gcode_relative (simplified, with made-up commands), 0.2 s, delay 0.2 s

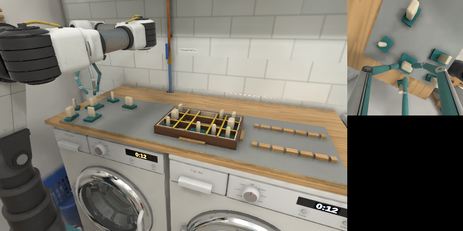R 481 92 98, 0 0 -100, -100 5 0, 43, tips 0 -28 200, 24 14 199, -24 14 199. Base. Camera -274 -678 427, 83 36 -43, 39 -92 -2

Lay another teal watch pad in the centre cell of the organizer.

G91 G1 X-0.1 Y-0.1 Z-13.7 A0.0 B0.0 C0.0 S43.4
